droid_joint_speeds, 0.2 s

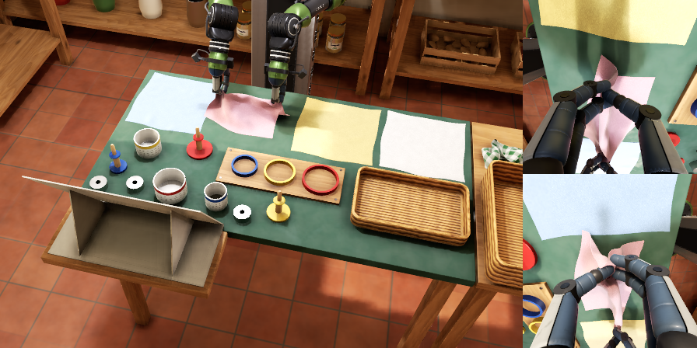R joints -23 -14 104 -18 -54 -151, 418 -106 76, 0 0 -100, -100 0 0, 0, tips 0 -3 141, 12 9 143, -12 9 144. L joints -29 -12 103 -22 -56 -145, 417 77 76, 0 1 -100, 100 0 0, 0, tips 0 -2 140, 12 -7 145, -12 3 143. Torso joints 816. Base. Camera 1642 294 1187, -63 -13 -76, -23 97 1

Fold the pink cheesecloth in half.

[0.00, 0.00, 0.00, 0.00, 0.00, 0.00, 1.00, 0.000, 0.000, 0.000, 0.000, -0.006, -0.002, 0.000, 0.000, 0.000, 0.00, 0.00, 0.00, 0.00, 0.00, 0.00, 1.00, 0.000, 0.000, 0.000, 0.000, 0.000, 0.000, 0.000, 0.000, 0.000, 0.000, 0.000, 0.000, 0.00]
